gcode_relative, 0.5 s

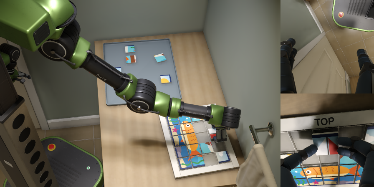R 358 -740 838, -1 0 -100, -76 -65 0, 38, tips 0 -28 129, 12 27 131, -12 27 131. L 156 225 764, 21 1 -98, -98 -5 -21, 126, tips 0 75 145, 12 -74 147, -12 -74 147. Base. Camera -559 -908 2253, 53 31 -79, 51 -86 0

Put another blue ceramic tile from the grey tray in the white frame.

T1 G91 G1 X1.5 Y-2.5 Z-6.7 A0.0 B0.0 C0.0 S22.7
